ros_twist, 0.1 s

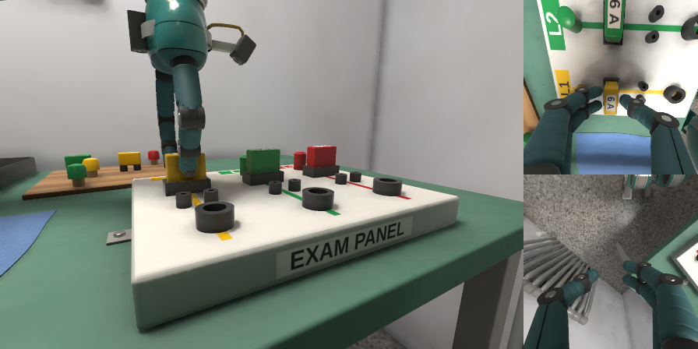R 429 -305 161, -1 2 -100, 1 100 2, 34, tips 0 -26 145, 12 25 146, -12 25 147. L 412 168 68, 1 1 -100, -76 -65 -1, 24, tips 0 21 146, 12 -19 147, -12 -20 147. Base. Head 14 12. Camera 179 23 103, 95 24 -20, 25 -97 0

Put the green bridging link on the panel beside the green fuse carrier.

right_twist: {linear: {x: 0.000, y: 0.000, z: 0.000}, angular: {x: 0.00, y: 0.00, z: 0.00}}
right_gripper: {position: 0.034}
right_thumb: {thumb_x: 0.000, thumb_y: 0.000, thumb_z: 0.000}
right_index: {index_x: 0.000, index_y: 0.000, index_z: 0.000}
right_middle: {middle_x: 0.000, middle_y: 0.000, middle_z: 0.000}
left_twist: {linear: {x: -0.001, y: 0.000, z: 0.075}, angular: {x: 0.00, y: 0.00, z: 0.00}}
left_gripper: {position: 0.024}
left_thumb: {thumb_x: 0.000, thumb_y: 0.000, thumb_z: 0.000}
left_index: {index_x: 0.000, index_y: 0.000, index_z: 0.000}
left_middle: {middle_x: 0.000, middle_y: 0.000, middle_z: 0.000}
cmd_vel: {linear: {x: 0.000, y: 0.000}, angular: {z: 0.00}}
head: {pan: 0.00, tilt: 0.00}
